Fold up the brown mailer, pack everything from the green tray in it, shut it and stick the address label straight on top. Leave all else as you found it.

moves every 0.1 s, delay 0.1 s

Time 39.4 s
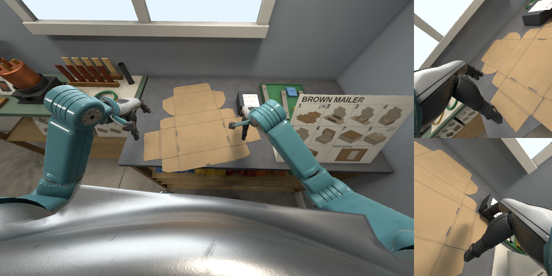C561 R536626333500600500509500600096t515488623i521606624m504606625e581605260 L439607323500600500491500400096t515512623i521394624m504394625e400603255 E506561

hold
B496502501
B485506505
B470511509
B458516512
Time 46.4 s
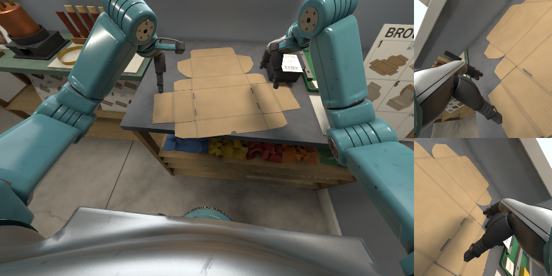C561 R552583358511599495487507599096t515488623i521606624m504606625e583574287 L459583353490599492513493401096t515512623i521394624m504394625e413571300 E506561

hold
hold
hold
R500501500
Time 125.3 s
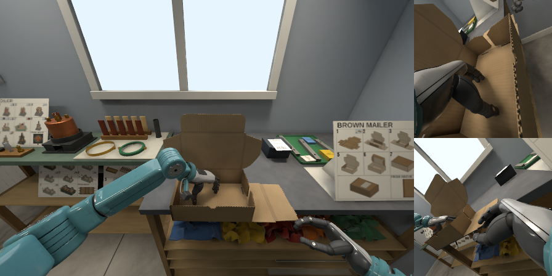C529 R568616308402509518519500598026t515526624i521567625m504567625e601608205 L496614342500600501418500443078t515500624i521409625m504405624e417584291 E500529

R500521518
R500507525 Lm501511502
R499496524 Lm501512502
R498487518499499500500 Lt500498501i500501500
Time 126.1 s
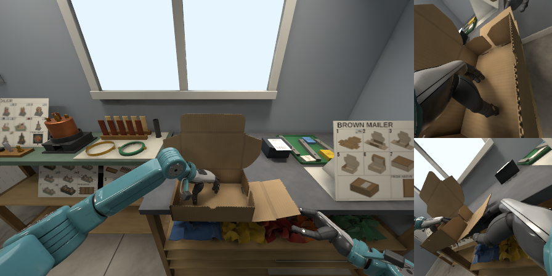C529 R566610319401512511511500599025t515526624i521567625m504567625e610604219 L496614342500600501418500443077t515499625i522408625m504406625e417583291 E500529

R480460512505485477500i500501500e539458536
R478465513510481477500
R477471512515478478500i500502500 Lm501513502
R476476511518476481500 Lt501498500
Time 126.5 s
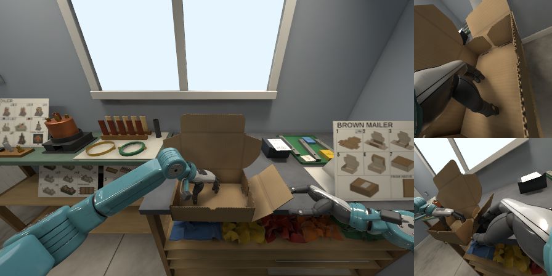C529 R558596322410543492487490599025t515526624i521566625m504567625e621591236 L496614342500600501418501443077t515499625i522408625m504406625e417583291 E500529

R474481510521475485500
R472486509523475488500i500502501 Lm501514501
R471490508525476491500
R472493510527476494500 Lt500499499
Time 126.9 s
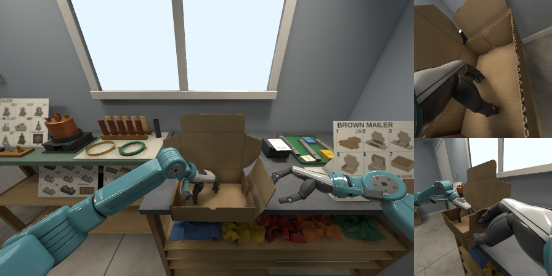C529 R548589325427566480449468580026t515526624i521567625m504567625e614592255 L496614342500600501418501443076t515498625i522408625m504407626e417583291 E500529

R478496514528477496500
R484499518528477496500
R487501520528478494500 Lt500501500
R486503521527479492500i501502500 Lm500514500
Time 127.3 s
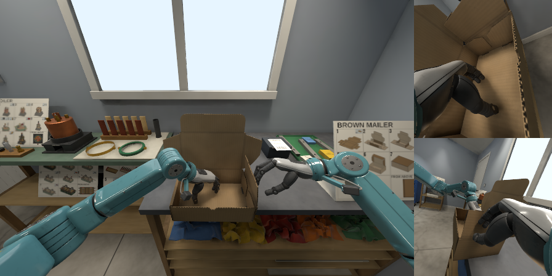C529 R540588331438577486425447540026t515526624i521567626m504567625e603592270 L496614343500600502418501443074t515497624i522408625m504407625e417584291 E500529

R484508520525480486500
R482515517520484479500 Lt500501500
R484522511511491473500 Lt500501501m500513501
R489528507504498471500
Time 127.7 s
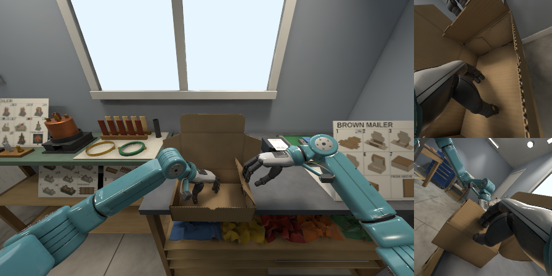C529 R534592339460592499408460502026t515526624i522567625m504567625e595586282 L496615343500600501418501443075t515498624i522408625m504408625e417583291 E500529

R494531508505501476500i499502501 Lt500502500
R497532512508502482500i499499500
R499530514511502487500i499498500
R500528515512502491500 Lm501514501
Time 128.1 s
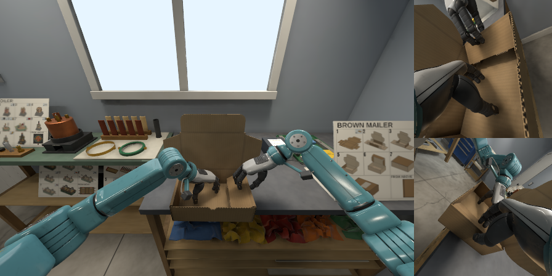C529 R533604343490599509400490500028t515526624i521569626m504569625e593584285 L497615342500600501418501443077t515499624i522408625m504407625e418584291 E500529

R501526515513502493500
R501522514511501494500m500497500 Lt500499500
R501513509507501497500i500498499
Ri500497499
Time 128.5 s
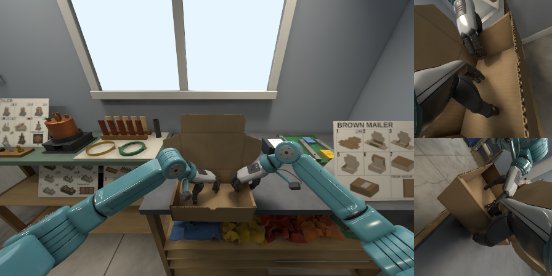C529 R533612348500597525400500500028t515526624i521570626m504569626e593587283 L497614342500600501418501443077t515499624i522408625m504407625e418584291 E500529

Ri500496499
hold
Ri500498499
R503504503t500504500i500499499m500499499 Lm501515500
R504505506i500499500
R505504506t500504500i500501500
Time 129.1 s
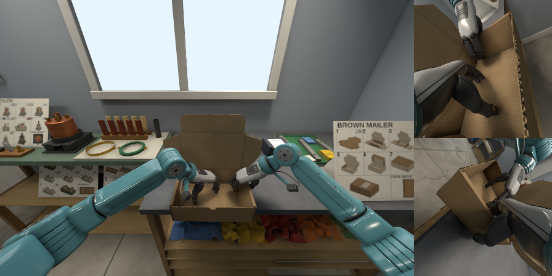C529 R533613349500596526400500500027t515528624i521570625m504569625e592587283 L496615343500600501418501443077t515499624i522408625m504407625e418584291 E500529

R505503504t500504500m500499500
R505503502m500499500
R505503502t500503500i500499500m500499500
Rt501507498i500493499m500495499
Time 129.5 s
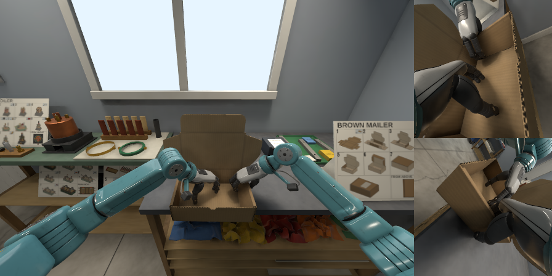C529 R534613350500596526400499500026t515532624i521573625m504572626e593587283 L497615343500600501418501443077t515499624i522408625m504407625e418583291 E500529

R504503502t502521492i499483496m500489497
Rt504533484i499474492m500484494
Rt504533483i499473491m500484494
Rt504532484m500485495 Lt500498501
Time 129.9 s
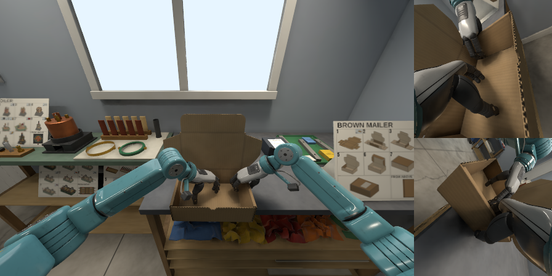C529 R534613350500596526400500501015t516538623i521567624m504567624e593587283 L496615343500600501418501443077t515499624i522408625m504407625e418583291 E500529

Rt504528485 Lm501515501
Rt503525487i499484494m500492498 Li499500501m500510502
Rt503526486i499483494m501491497 Lt500498500
Lm500509502
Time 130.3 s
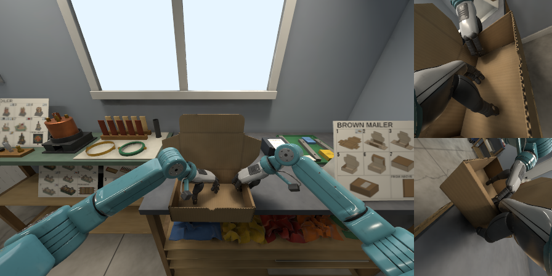C529 R535614350500597526400500501003t516543621i522561623m504562623e593587283 L496614342500600501418500443074t515499625i521408626m504412625e418583291 E500529

R499500501503501500500t502524488i498485494m500492497 Lm501508502
R498500501512501500500t501518492i498489496m500494498 Lm501507502
R496499502521500500500t500514495i499492498m500495499 Lm501506502
R496498503525500500500t500511496i500494499m500496499 Lm501505502
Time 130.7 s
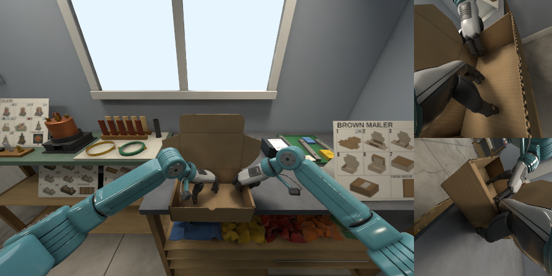C529 R534614350501591541400501501004t516542622i521561623m504561624e596590279 L496614343500600501418500443073t515498625i521408626m504412625e417583291 E500529

R496498503526500500500t500510496i500496499m500497499 Li500500499
R498499503526500501500t499510496i499498499m500499499 Lm501504502
R498502503523500501500t497509496 Lm501503502
R498508502514500500500t496509497i500499500 Lt500500499m501502502
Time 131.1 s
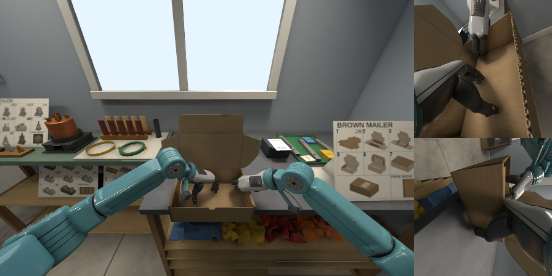C529 R534612352501572569400500502006t518540623i521560624m504561624e601595269 L496615343500600501418500443073t515498625i521408625m504411625e417583291 E500529

R499515500t496509497 Lm501501502
R499516500503499500500t499509497i500499500 Lt500501499m501501502
Lt500501500m501501502
Lm501500502
Rm500500501
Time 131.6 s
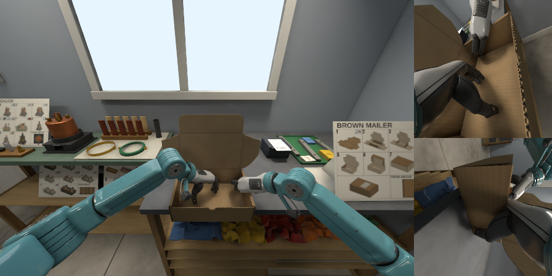C529 R534612353502571571400500503006t516539623i521560624m504561623e601596269 L496615343500600501418501443074t515498624i521408625m504410625e417584291 E500529

R500502502500500500500 Lm501499502
Lm501499503
Rt501510497i500497499m500498499 Lm501498503
Lm501497503
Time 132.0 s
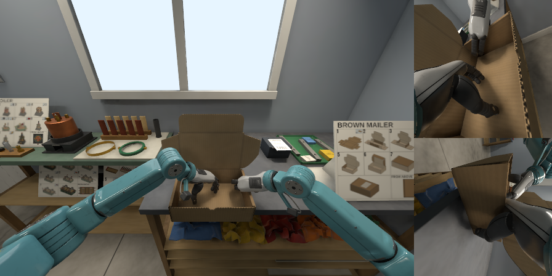C529 R534612352503572569400501503006t517540623i521561624m504561624e601595270 L496614342500600501418500443074t515499624i521408625m504410625e417583291 E500529

Rt500509497 Lm501497503
R500501502500500500500 Lm501496503
hold
Lm501495503
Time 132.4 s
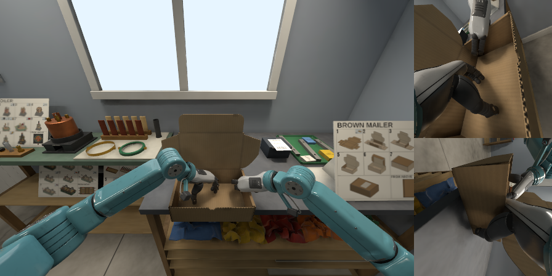C529 R534612353503572569400502503006t517540623i521560624m504561624e601595270 L496615342500600501418500443075t515499624i521408625m504410625e417584291 E500529

hold
R500501501500500500500 Lm501494503
hold
Rt499509497
Lm501493503
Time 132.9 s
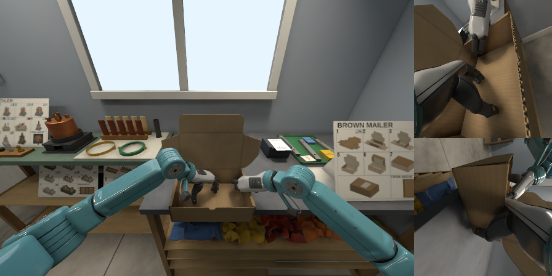C529 R534612352504572569400502503006t517540623i521561624m504561624e601595270 L496615342500600501418500443075t515499624i521408625m504410625e417584291 E500529

hold
R499505502502499501500t500505499i500498500m500499500 L498516497496501503500m501492502
R499511501505498502500t501500500i500499500m500499500 L498517497497501501500
R499514500505498501500t500499500i500501500m500501500 L499516497497501501500m501491502
Rt500500499i500503500m500503500 L499517498
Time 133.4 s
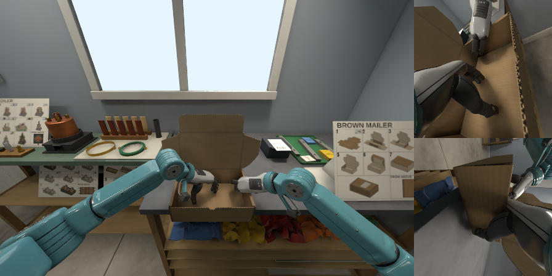C529 R534612353501569572400500502008t517537624i521560624m504561624e602596269 L496615342501600502418502443075t515498624i521408625m504408626e417584291 E500529

Rt499500499i500504500m500504500 Lt500501501
Rt500500499i500504500m500504500
R501505499498499500500t499488500i500510501m500509501 Lt500502500
R501491497489499500500t499479500i500516501m500514501 Lt500502500
